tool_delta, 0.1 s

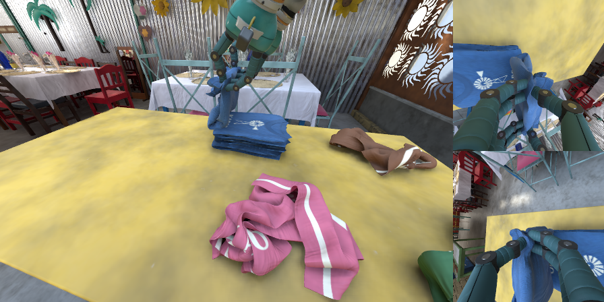R 33 61 513, -51 73 46, 79 61 -9, 1, tips 0 -10 144, 12 8 146, -12 10 144. L 4 69 385, -36 84 40, -88 -45 16, 2, tips 0 11 144, 12 -7 146, -12 -9 145. Base. Head 0 35. Camera 1058, 0 57 82, 100 0 0

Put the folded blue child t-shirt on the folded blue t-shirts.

R499518496501499500499t500521488i500482491m500486494 L501482499501500500498t500479489i500517491m500513494
